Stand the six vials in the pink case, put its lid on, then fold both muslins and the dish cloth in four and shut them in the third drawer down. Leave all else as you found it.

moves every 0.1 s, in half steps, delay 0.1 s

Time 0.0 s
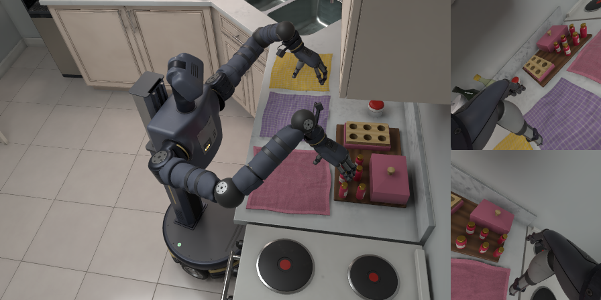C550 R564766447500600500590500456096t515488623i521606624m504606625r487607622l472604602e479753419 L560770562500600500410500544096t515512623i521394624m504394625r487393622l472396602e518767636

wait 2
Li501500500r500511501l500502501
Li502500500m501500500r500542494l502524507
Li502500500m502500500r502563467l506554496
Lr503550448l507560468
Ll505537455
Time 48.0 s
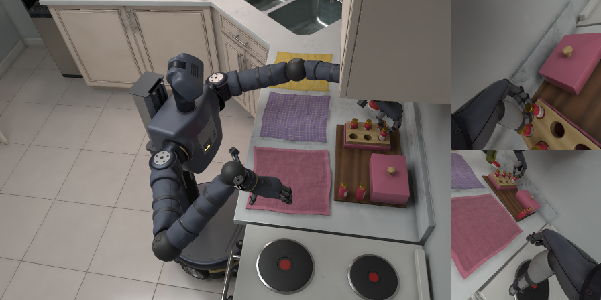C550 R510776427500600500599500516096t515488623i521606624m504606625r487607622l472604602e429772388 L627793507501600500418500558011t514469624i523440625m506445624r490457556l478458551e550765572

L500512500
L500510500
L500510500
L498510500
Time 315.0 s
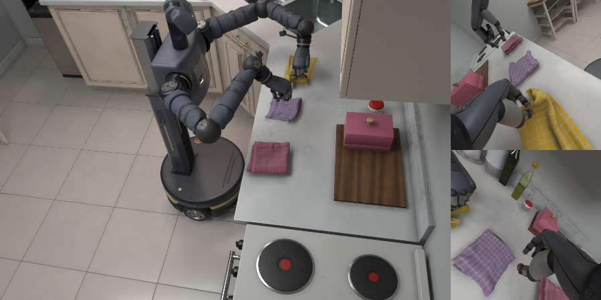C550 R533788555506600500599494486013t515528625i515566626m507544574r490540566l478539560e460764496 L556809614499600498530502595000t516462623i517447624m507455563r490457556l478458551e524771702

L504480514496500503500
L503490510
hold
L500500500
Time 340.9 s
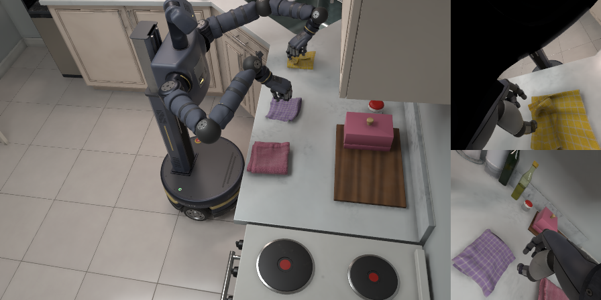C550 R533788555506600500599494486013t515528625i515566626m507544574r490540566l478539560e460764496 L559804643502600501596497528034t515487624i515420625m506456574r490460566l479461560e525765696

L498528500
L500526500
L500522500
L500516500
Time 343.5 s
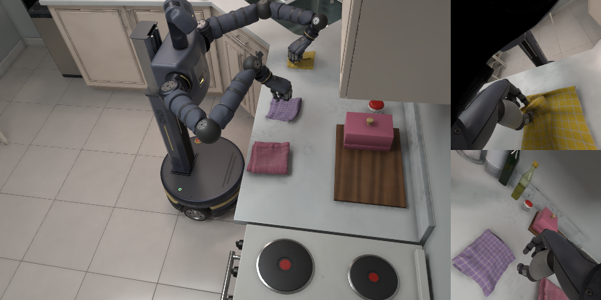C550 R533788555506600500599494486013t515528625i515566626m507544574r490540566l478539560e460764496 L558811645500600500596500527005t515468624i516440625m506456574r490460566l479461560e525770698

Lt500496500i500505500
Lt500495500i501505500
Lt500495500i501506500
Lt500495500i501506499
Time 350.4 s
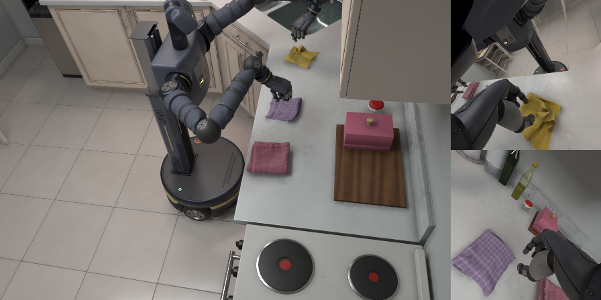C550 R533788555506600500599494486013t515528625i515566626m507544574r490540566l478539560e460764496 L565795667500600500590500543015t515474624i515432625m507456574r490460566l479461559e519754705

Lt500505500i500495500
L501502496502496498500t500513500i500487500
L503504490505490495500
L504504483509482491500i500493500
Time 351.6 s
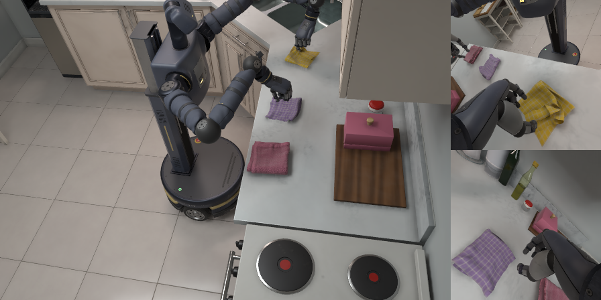C550 R533788555506600500599494486013t515528625i515566626m507544574r490540566l478539560e460764496 L569798657515597519566476571034t515487624i515420625m506456574r490460566l479461559e517749706

L507510477510476488500
L507516479510478488500
L508526483509480491500
L508530487507484493500e507512495
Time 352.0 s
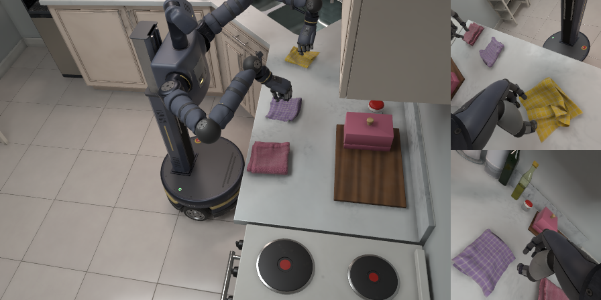C550 R533788555506600500599494486013t515528625i515566626m507544574r490540566l478539560e460764496 L571801653518594530550465579034t515487624i515420625m506456574r490460566l479461559e517747704

L507530493505488495500
L505524495506492497500
L502516498504494497500
hold
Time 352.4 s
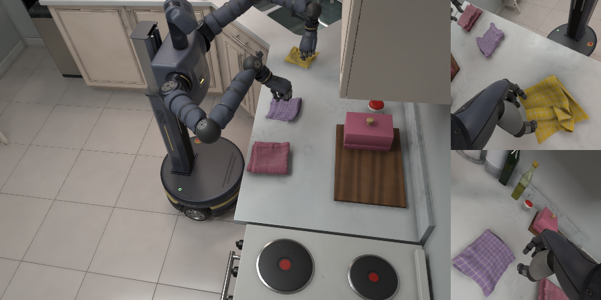C550 R533788555506600500599494486013t515528625i515566626m507544574r490540566l478539560e460764496 L572807651518591536542460581034t515487624i515420625m506456574r490460566l479461559e518749703

L500502498
hold
L500500500
L500500502500502500500
L498504512500514500500
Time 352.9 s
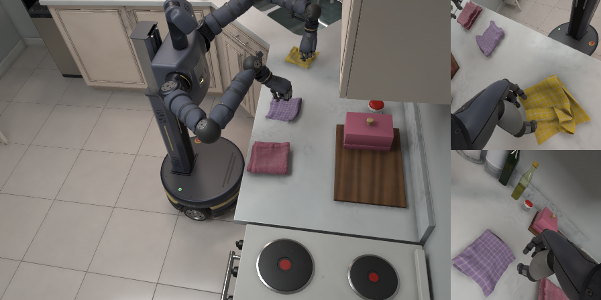C550 R533788555506600500599494486013t515528625i515566626m507544574r490540566l478539560e460764496 L572807651518591536541459581034t515487624i515420625m506456574r490460566l479461559e518749703

L498510525500526500500
L503514522500530500500
L510516515500530502500
L511514508500518500500
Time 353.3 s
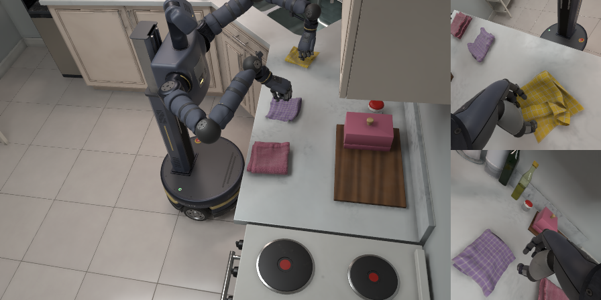C550 R533788555506600500599494486013t515528625i515566626m507544574r490540566l478539560e460764496 L572809655524591533554459574034t515487624i515420625m506456574r490460566l479461559e518751705

L509510507500506500500
L507506507
L505502505
L507500507
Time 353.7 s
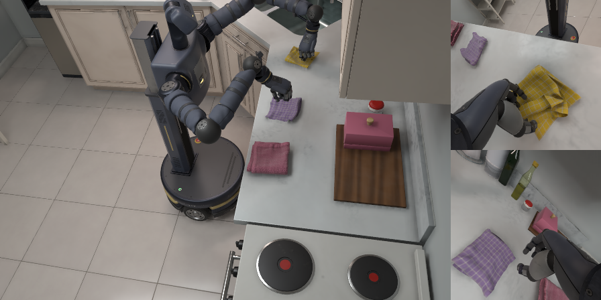C550 R533788555506600500599494486013t515528625i515566626m507544574r490540566l478539560e460764496 L575812656526592531560460569034t515487624i515420625m506456574r490460566l479461559e519753705

L509500509
L510500511e499494496
L510500513e501496496
L510498513
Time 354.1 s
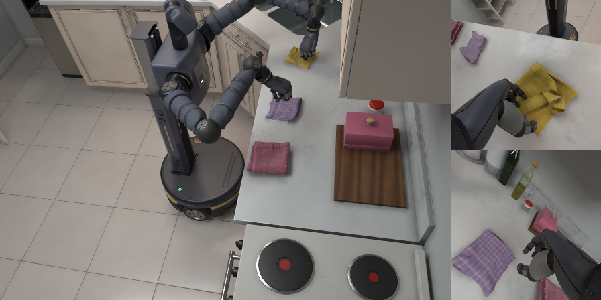C550 R533788555506600500599494486013t515528625i515566626m507544574r490540566l478539560e460764496 L576812658526592531560460569034t515487624i515420625m506456574r490460566l479461559e519753704

L510498513
L512494512
L512490512
L512490512
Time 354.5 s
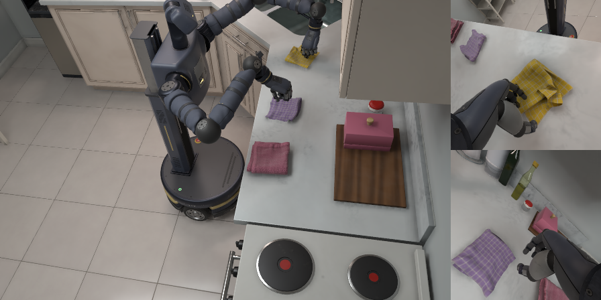C550 R533788555506600500599494486013t515528625i515566626m507544574r490540566l478539560e460764496 L579811661526592531560460569034t515487624i515420625m506456574r490460566l479461559e520753704

L512492514
L514494516
L515494518
L516496516
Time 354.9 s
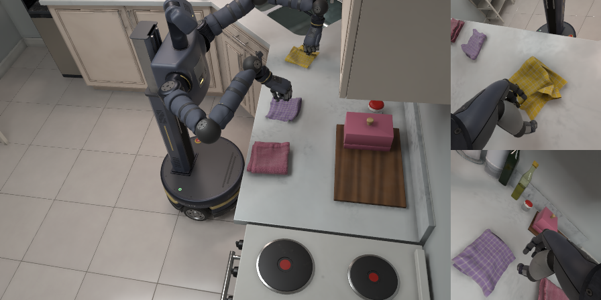C550 R533788555506600500599494486013t515528625i515566626m507544574r490540566l478539560e460764496 L582809664526592531560460569034t515487624i515420625m506456574r490460566l479461559e520754703

L516498516
L514502516
L514504516
L515504518
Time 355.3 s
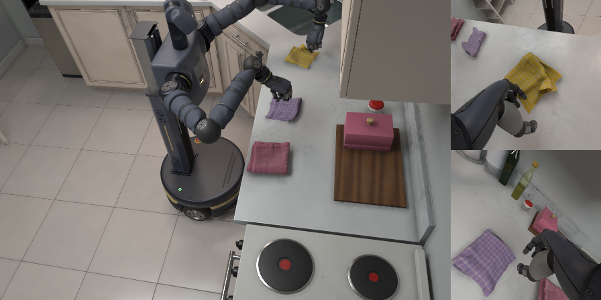C550 R533788555506600500599494486013t515528625i515566626m507544574r490540566l478539560e460764496 L585809668526592531560460569034t515487624i515420625m506456574r490460566l479461559e521755702

L515504518
L514502516
L514498512
L512490510
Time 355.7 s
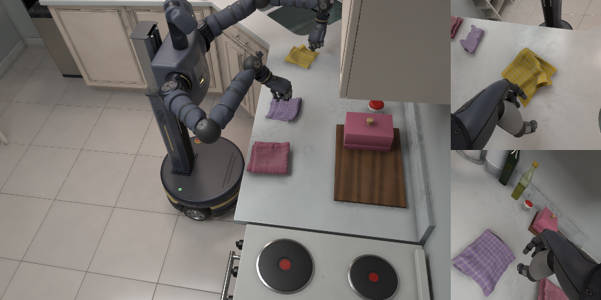C550 R533788555506600500599494486013t515528625i515566626m507544574r490540566l478539560e460764496 L588810671526592531560460569034t515487624i515420625m506456574r490460566l479461559e522757700

L510482511
L507472509e500486486
L505464505
L500458500
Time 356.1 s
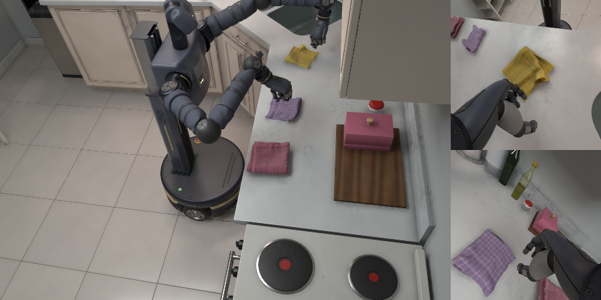C550 R533788555506600500599494486013t515528625i515566626m507544574r490540566l478539560e460764496 L591806674526592531560460569034t515487624i515420625m506456574r490460566l479461559e523756698

L497456496
L495460497
L495468497
L498482498
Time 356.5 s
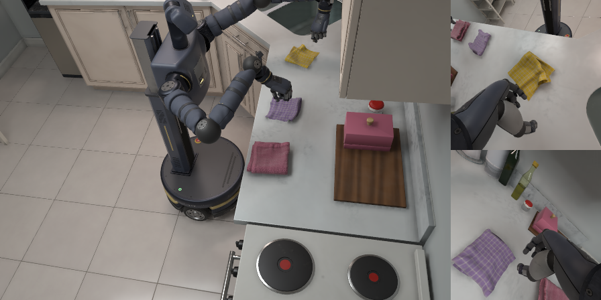C550 R533788555506600500599494486013t515528625i515566626m507544574r490540566l478539560e460764496 L590797673526592531560460569034t515487624i515420625m506456574r490460566l479461559e522753695

hold
hold
B499500500
B490500502
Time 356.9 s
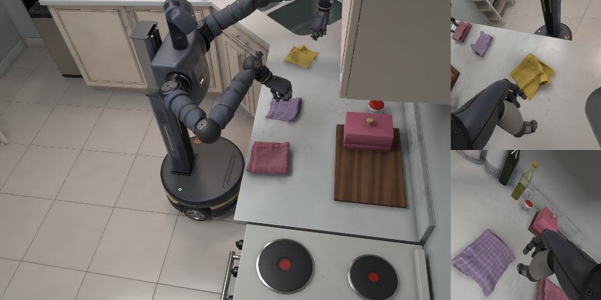C550 R533788555506600500599494486013t515528625i515566626m507544574r490540566l478539560e460764496 L590795673526591531560460569034t515487624i515420625m506456574r490460566l479461559e522752695

B475500505
B461500507
B455500509
B458500509
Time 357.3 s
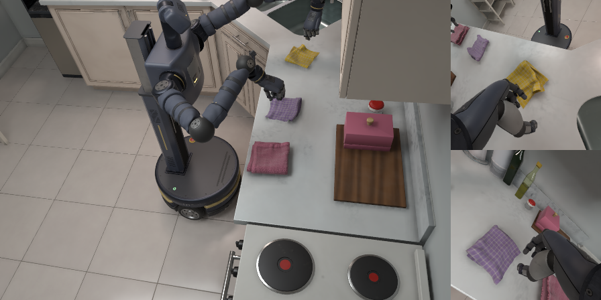C550 R524788559505600500599495488013t515528625i515566626m507544574r490540566l478539560e452764499 L579796678525592531559460570034t515487624i515420625m506456574r490460566l479461559e512752698

B469500507
B485500503
hold
R508506497500500502500
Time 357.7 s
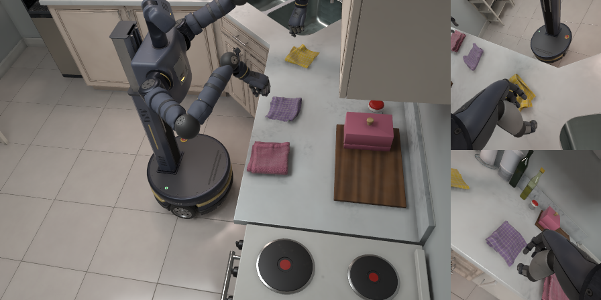C550 R512787564506600500599494490013t515528625i515566626m507544574r490540566l478539560e441764503 L566795684526591531557459571034t515487624i515420625m506456574r490460566l479461559e497752704

hold
hold
hold
hold
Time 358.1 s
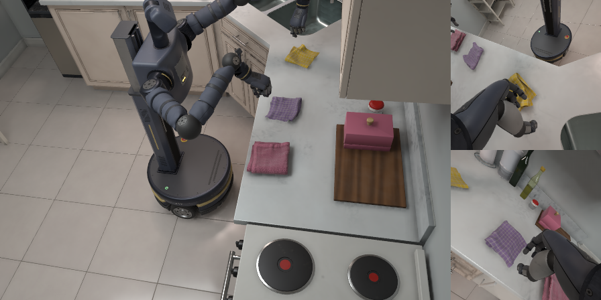C550 R513788564505600500599495489013t515528625i515566626m507544574r490540566l478539560e441764503 L566795684525591531558460571034t515487624i515420625m506456574r490460566l479461559e498752703

hold
hold
hold
L484498498496494503500
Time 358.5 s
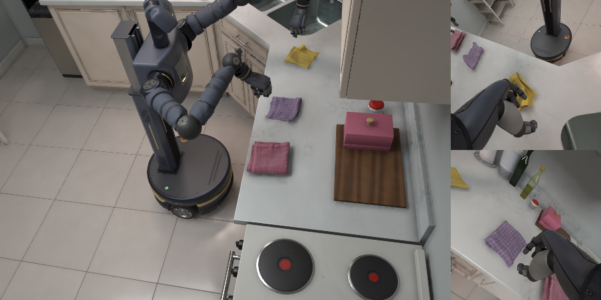C550 R513788564505600500599495489013t515528625i515566626m507544574r490540566l478539560e441764503 L567795684525591531558460571034t515487624i515420625m506456574r490460566l479461559e498752703

L469498494492488503500
L452496491489480506500
L438494489485474508500
L430496488483472509500e459494577
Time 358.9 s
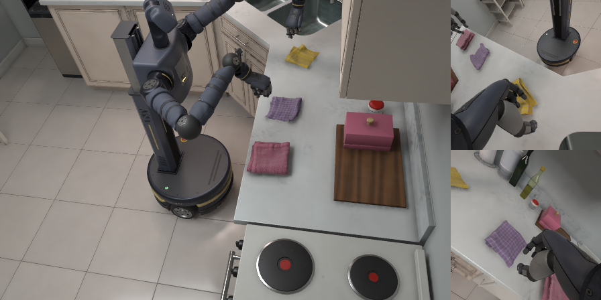C550 R513788564505600500599495489013t515528625i515566626m507544574r490540566l478539560e441764503 L559795682519594528550466579034t515487624i515420625m506456574r490460566l479461559e495751712

L430496488483474509500
L428498488483474509500
L426498491483472509500
L422502493485474508500
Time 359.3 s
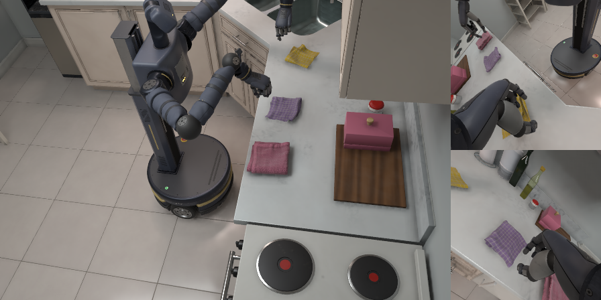C550 R513788564505600500599495489013t515528625i515566626m507544574r490540566l478539560e441764503 L543794679509598519535479591034t515487624i515420625m506456574r490460566l479461559e485751728

L418504494487478506500e443516567
L414506494486480504500e439520566
L410508495486482502500e437532564
L413512497486482502500e434540560
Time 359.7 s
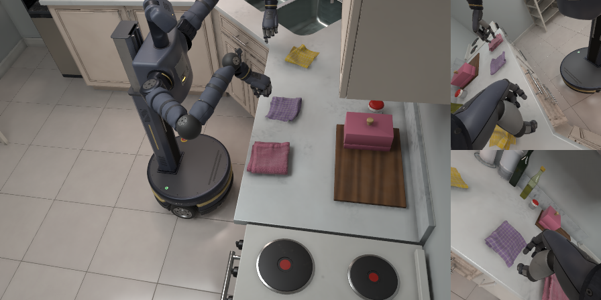C550 R513788564505600500599495489013t515528625i515566626m507544574r490540566l478539560e441764503 L525795677503599510519489598034t515487624i515420625m506456574r490460566l479461559e473755742

L417516496486482504500
L428528492488480504500
L440540491490480501500
L456558488492480501500
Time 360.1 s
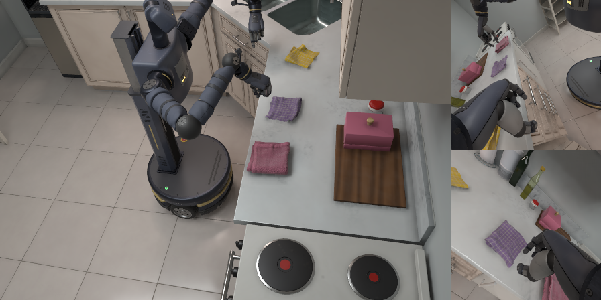C550 R513788564505600500599495489013t515528625i515566626m507544574r490540566l478539560e441764503 L508800675501600501505499600034t515487624i515420625m506456574r490460566l479461559e460764754

L468572487494480501500
L480580485496480501500
L484586484498480500500
L485588482498480500500
